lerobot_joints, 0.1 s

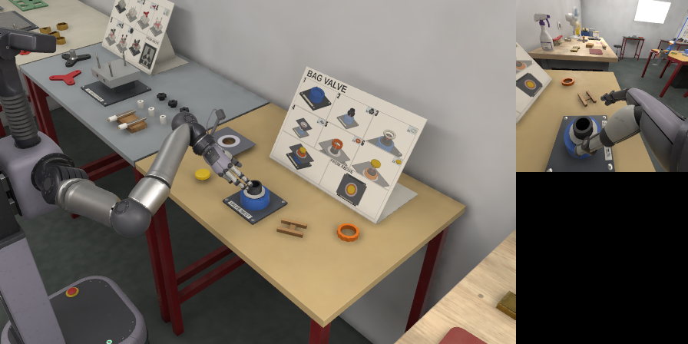R joints 145 82 57 114 47 113 -38, 441 -452 956, 62 -30 -73, -44 -90 0, 81, tips 13 -9 104, 20 88 105, 5 88 105, -8 34 55. Torso joints 567. Base. Camera -240 -1303 1766, 53 61 -59, 75 -66 -1
{"j1.pos": 145.1, "j2.pos": 82.1, "j3.pos": 57.4, "j4.pos": 114.4, "j5.pos": 47.4, "j6.pos": 112.9, "j7.pos": -38.0, "grip.pos": 100, "thumb_x.pos": 12.6, "thumb_y.pos": -8.8, "thumb_z.pos": 103.6, "index_x.pos": 19.9, "index_y.pos": 87.5, "index_z.pos": 104.8, "middle_x.pos": 5.2, "middle_y.pos": 88.2, "middle_z.pos": 105.1, "ring_x.pos": -8.1, "ring_y.pos": 33.8, "ring_z.pos": 55.2, "t1.pos": 566.9, "forward.pos": 0.0, "left.pos": 0.0, "turn_left.pos": 0.0}

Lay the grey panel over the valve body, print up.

{"j1.pos": 143.4, "j2.pos": 76.4, "j3.pos": 58.5, "j4.pos": 111.8, "j5.pos": 55.6, "j6.pos": 115.3, "j7.pos": -29.0, "grip.pos": 72, "thumb_x.pos": 12.5, "thumb_y.pos": 5.4, "thumb_z.pos": 104.1, "index_x.pos": 19.9, "index_y.pos": 74.5, "index_z.pos": 104.8, "middle_x.pos": 5.2, "middle_y.pos": 76.5, "middle_z.pos": 105.0, "ring_x.pos": -8.1, "ring_y.pos": 34.2, "ring_z.pos": 55.1, "t1.pos": 566.9, "forward.pos": 0.2, "left.pos": 0.0, "turn_left.pos": 0.0}
